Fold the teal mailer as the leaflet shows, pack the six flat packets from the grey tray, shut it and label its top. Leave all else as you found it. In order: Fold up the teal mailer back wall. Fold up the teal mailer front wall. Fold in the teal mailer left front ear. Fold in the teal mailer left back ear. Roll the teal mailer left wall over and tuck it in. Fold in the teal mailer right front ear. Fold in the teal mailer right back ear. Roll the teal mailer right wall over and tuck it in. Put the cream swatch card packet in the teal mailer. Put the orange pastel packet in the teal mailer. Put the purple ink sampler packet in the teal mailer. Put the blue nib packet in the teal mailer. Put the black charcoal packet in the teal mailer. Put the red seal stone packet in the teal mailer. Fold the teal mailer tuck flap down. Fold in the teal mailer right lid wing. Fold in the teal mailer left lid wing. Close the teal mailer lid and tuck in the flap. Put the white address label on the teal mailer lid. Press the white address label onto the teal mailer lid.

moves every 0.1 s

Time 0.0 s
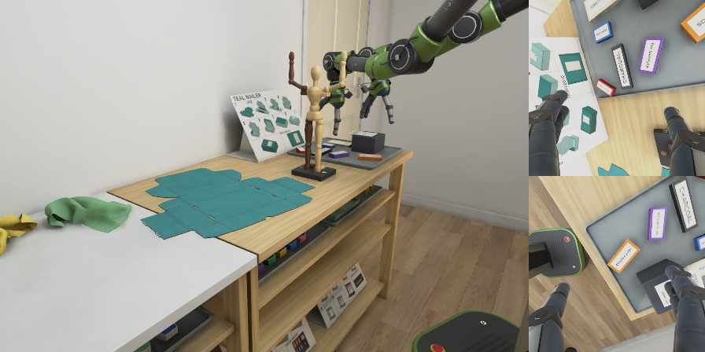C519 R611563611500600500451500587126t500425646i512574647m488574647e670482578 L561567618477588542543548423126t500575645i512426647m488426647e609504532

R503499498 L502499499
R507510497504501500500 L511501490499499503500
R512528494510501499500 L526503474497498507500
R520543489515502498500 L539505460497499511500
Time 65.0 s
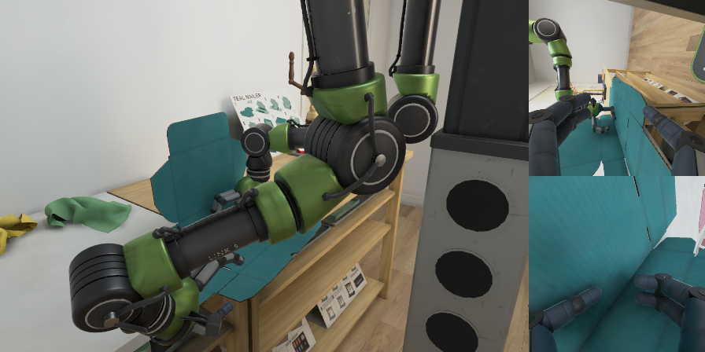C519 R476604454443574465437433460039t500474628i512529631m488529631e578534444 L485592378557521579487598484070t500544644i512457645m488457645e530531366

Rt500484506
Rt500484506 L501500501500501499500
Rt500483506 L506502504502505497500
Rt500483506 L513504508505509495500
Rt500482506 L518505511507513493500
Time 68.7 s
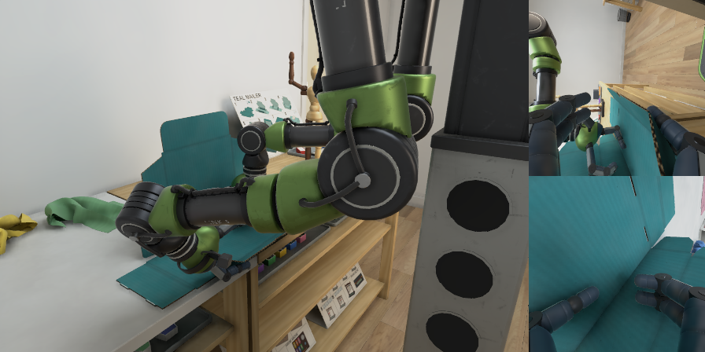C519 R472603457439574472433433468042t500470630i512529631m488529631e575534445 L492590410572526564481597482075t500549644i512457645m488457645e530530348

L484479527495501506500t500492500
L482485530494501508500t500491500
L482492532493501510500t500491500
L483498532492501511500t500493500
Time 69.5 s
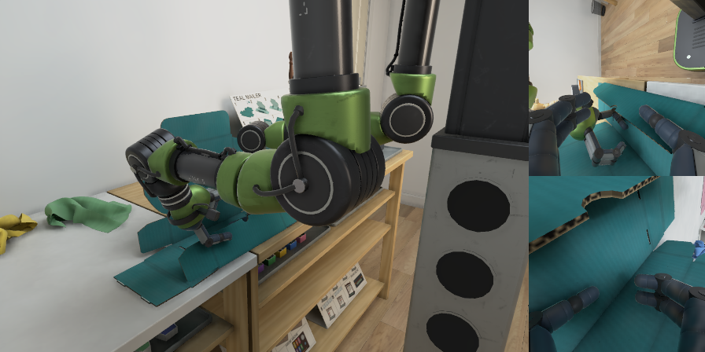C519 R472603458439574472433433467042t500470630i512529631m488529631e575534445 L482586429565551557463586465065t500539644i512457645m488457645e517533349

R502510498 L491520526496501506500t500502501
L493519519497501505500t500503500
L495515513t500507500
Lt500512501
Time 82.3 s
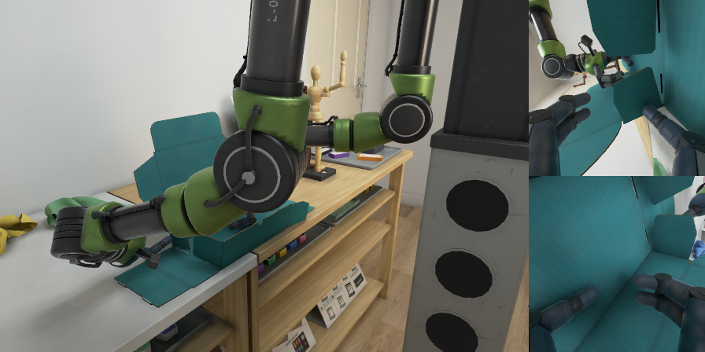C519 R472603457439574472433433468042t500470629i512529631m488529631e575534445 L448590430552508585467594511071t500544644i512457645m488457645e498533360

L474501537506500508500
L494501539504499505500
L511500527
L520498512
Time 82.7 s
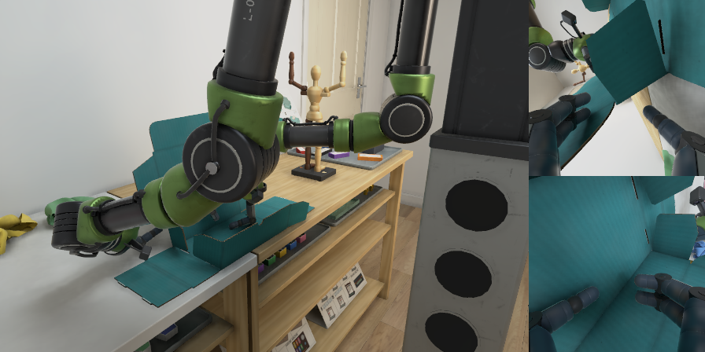C519 R472603457439574472433433468042t500470629i512529631m488529631e576534445 L441590443551506586459589518071t500545644i512457645m488457645e491532364

L522497498
L518497491
L502499489
L484501488
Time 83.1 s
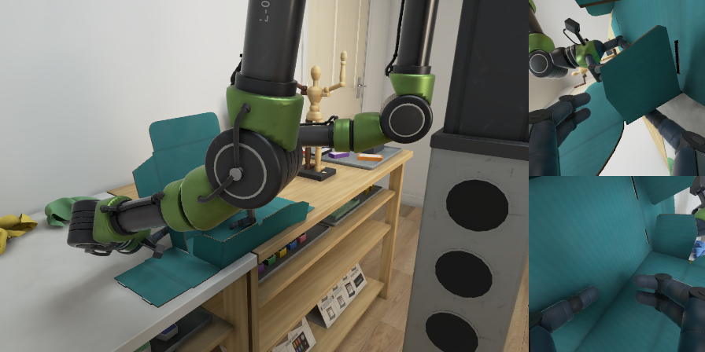C519 R472603457439574472433433468042t500470629i512529631m488529631e575534445 L447589441550506586458589517071t500545644i512457645m488457645e498533361

L472503480498501498500
L470504472497501496500
L479503476497500496500
hold
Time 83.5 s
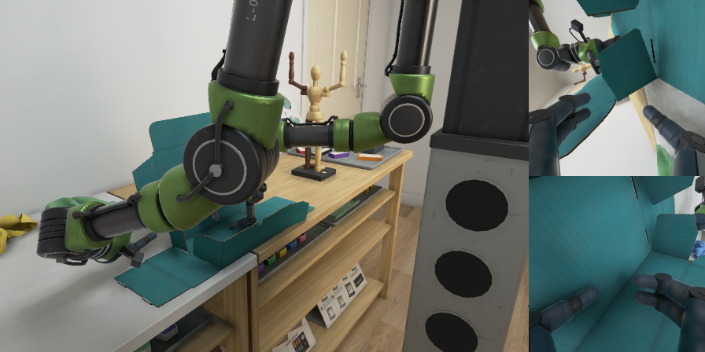C519 R472603457439574472433433468042t500470629i512529631m488529631e575534445 L438590434551507586461591516071t500545644i512457645m488457645e490532362

L497500496
hold
hold
hold
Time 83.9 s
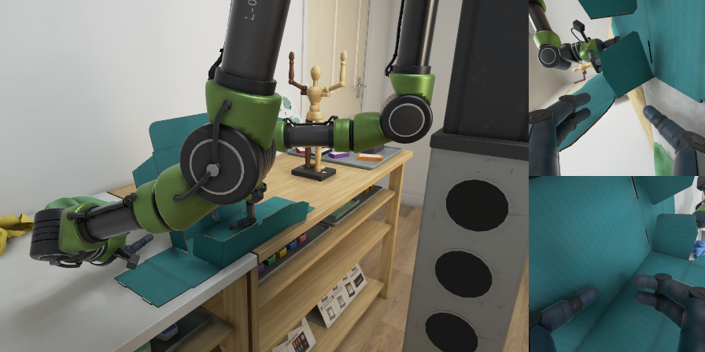C519 R472603457439574472433433468042t500470629i512529631m488529631e575534445 L437590432550507586462591515071t500545644i512457645m488457645e490532362

L501501494493500498500t500496495i500504494m500504494
L501501487486500497500t500488485i500512485m500512485
L502501481480500496500t500488486i500512486m500512486
L502501480479500495500t500494496i500501499m500501499
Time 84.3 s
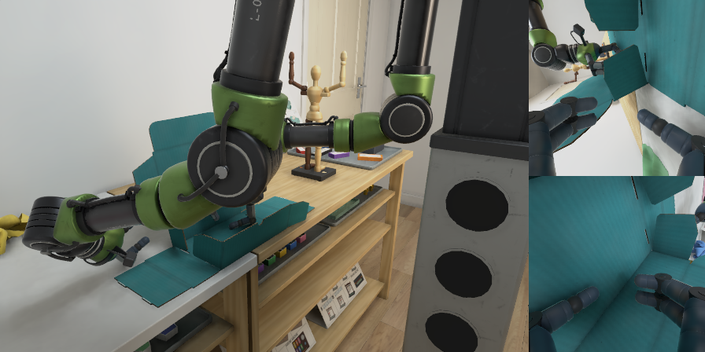C519 R472603457439574472433433468042t500470629i512529631m488529631e575534445 L437591429551516585465593503049t500534633i512468633m488468633e492532361

L503501480478499495500t500494498i500503499m500503499
L503501480479499495500t500501500i500499500m500499500
L502502479479500496500t500494496i500506496m500506496
L502503477479500497500t500489494i500508496m500508496
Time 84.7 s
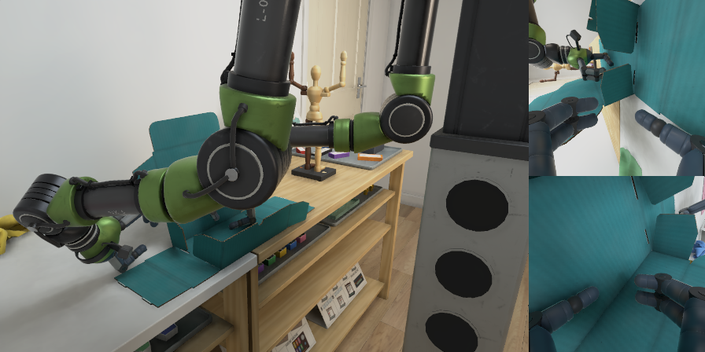C519 R472603457439574472433433468042t500470629i512529631m488529631e575534445 L438592421551534579470593479044t500531631i512469633m488469633e495533361

L502505473478501500500t500484491i500513493m500513493
L503508470479501504500t500502500i500500499m500500499
L502511466480501508500t500509503i500495501m500495501
L502513464481502511500
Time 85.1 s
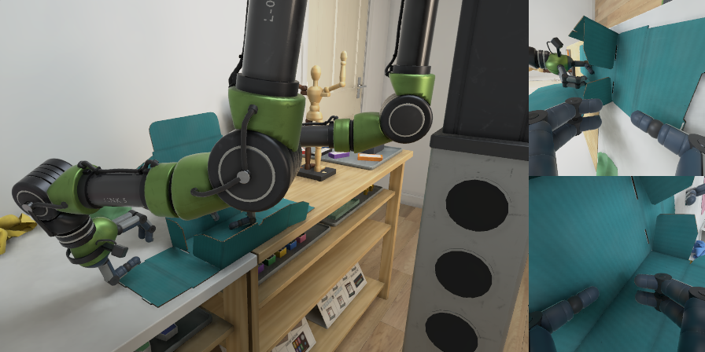C519 R472603457439574472433433468042t500470629i512529631m488529631e575534445 L439595410549556566466583455037t500527628i512473630m488473630e499533360

L502514462482502512500t500505502
L501513464483502512500
L501510474488502509500
hold
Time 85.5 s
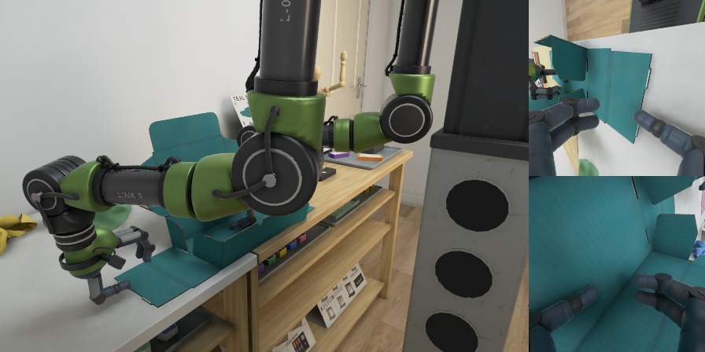C519 R472603457439574472433433468042t500470629i512529631m488529631e575534445 L439600398542573554455569443041t500530629i512472630m488472630e506534358

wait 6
L500500501
hold
hold
Rt500481505 L502506503
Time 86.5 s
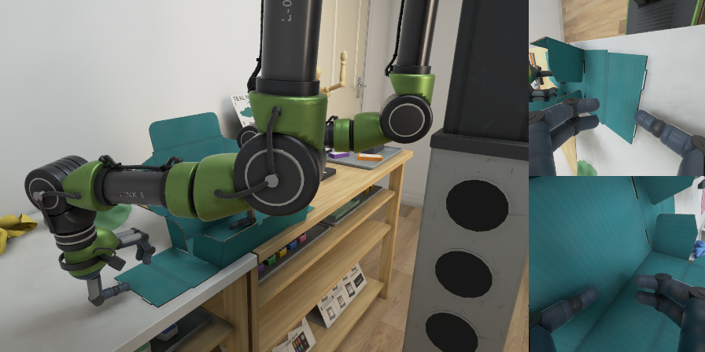C519 R472603457439574472433433468042t500470629i512529631m488529631e575534445 L439600398542574553454568442041t500530629i512472630m488471630e506534358

L503511505
L503513505
L502510504
L503506505
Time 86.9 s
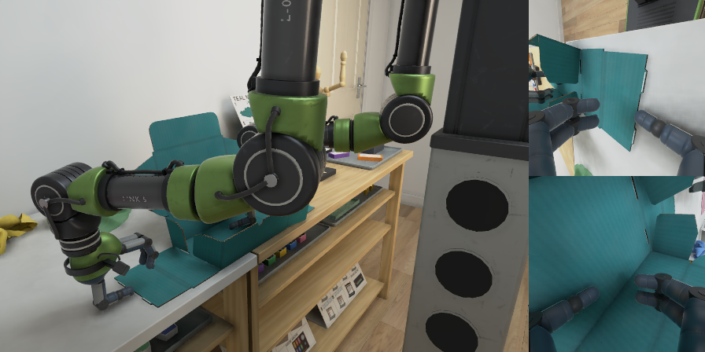C519 R472603457439574472433433468042t500470629i512529631m488529631e575534445 L440603399542573553454568442041t500530629i512472630m488471630e506534358

L504503506
L505502506
L505501506
L504498505499500500500
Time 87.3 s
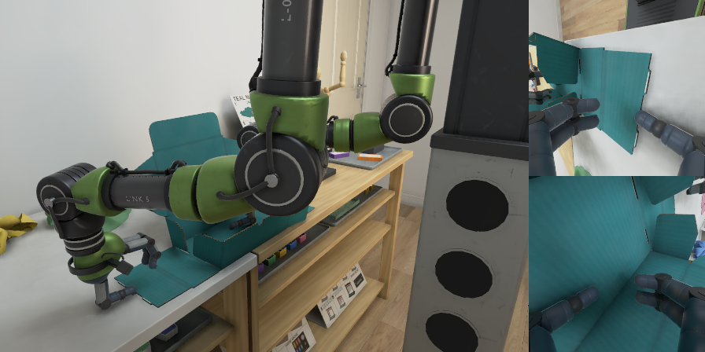C519 R472603457439574472433433468042t500470629i512529631m488529631e575534445 L441604400541574553454567442042t500531629i512472630m488471630e507534358

L504494505497500502500
L505490506495500503500
L506486507493500505500
L507483509492500506500t500495499
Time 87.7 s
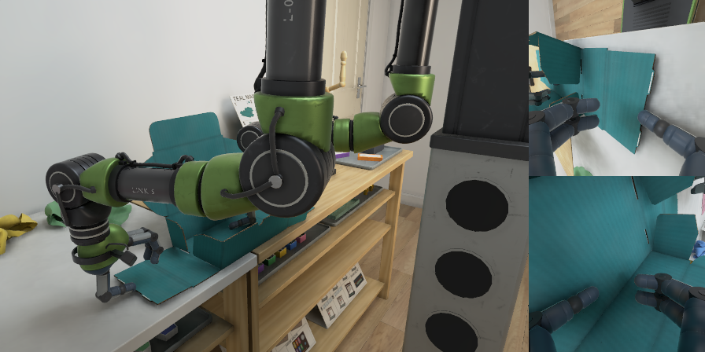C519 R472603457439574472433433468042t500470629i512529631m488529631e575534445 L442601401538578549452562438046t500535630i512472630m488471630e509534357

L509481511491500508500t500493499
L512481515490501508500t500492499
L514482518489500509500t500491499
L517485521488500509500
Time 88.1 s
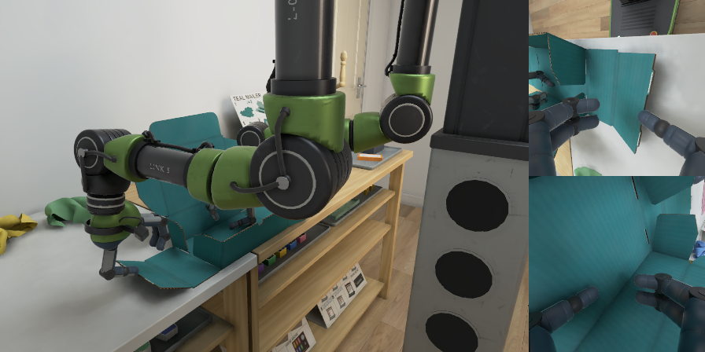C519 R472603457439574472433433467043t500470629i512529631m488529631e575534445 L444594404530588538446548431046t500534630i512472630m488471630e513533354

L519488524488500509500t500490498
L521492526488501509500t500490498
L522497528488501509500
L522501527491500506500t500497501
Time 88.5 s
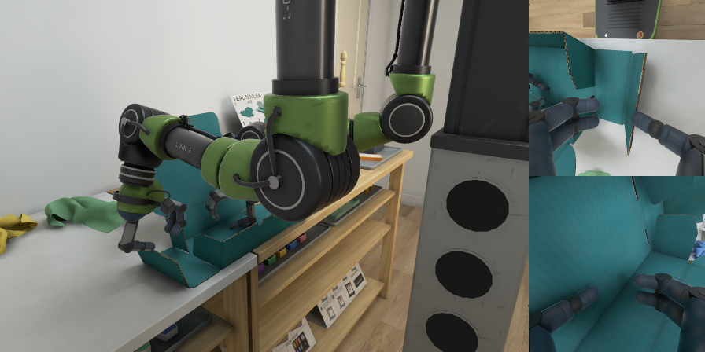C519 R472603457439574472433433468042t500470629i512529631m488529631e575534445 L450590411518595524440530425035t500524627i512472630m488471630e512533353

L521503526494500504500t500501503
L519505524t500503503
L518508522t500505503
L516512520502500498500t500506503
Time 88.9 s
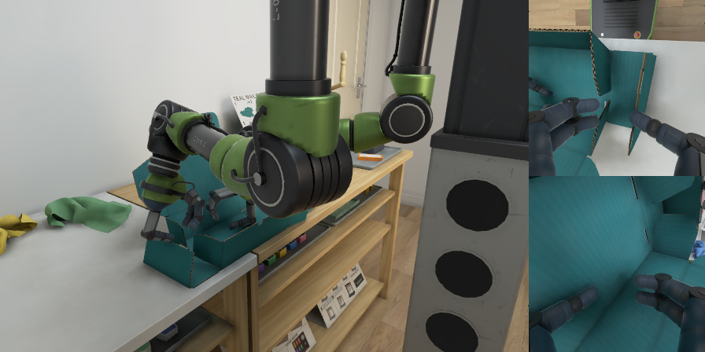C519 R472603457439574472433433468042t500470629i512529631m488529631e575534445 L455591419514597518439523424035t500523628i512472630m488471630e510534354

L514515518504500496500t500507503
L512518515506500494500t500508503
L510519512507500494500t500509503
L506515507506499495500t500510503
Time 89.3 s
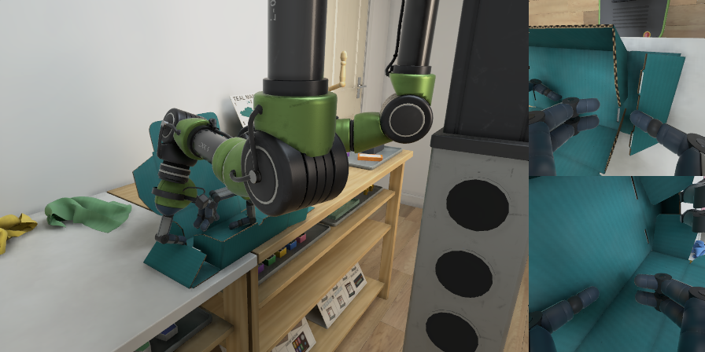C519 R472603457439574472433433468042t500470629i512529631m488529631e575534445 L461596425519595523440530425037t500525629i512472630m488471630e509534355

Lt500510503
Lt500507501
hold
Lt500501500
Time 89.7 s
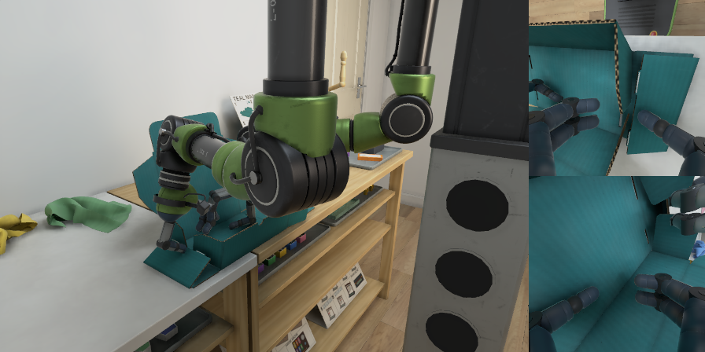C519 R472603457439574472433433468042t500470629i512529631m488529631e575534445 L461598426521594526442533426047t500535631i512472630m488471630e510534354

hold
L497495497498501501500t500498500
L492486490494501504500t500497499
L486478482t500496499
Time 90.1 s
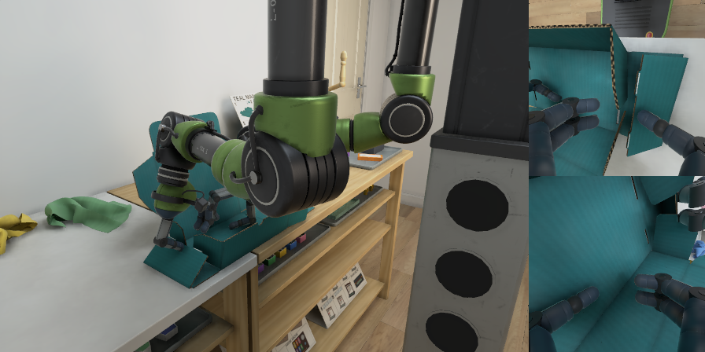C519 R472603457439574472433433468042t500470629i512529631m488529631e575534445 L460595424519596523440529425045t500534630i512472630m488471630e510534354

L483473476499500501500
Rt500482506 L479474469504500497500t500497499
L476479462507500495500t500497499
L472486456508500494500
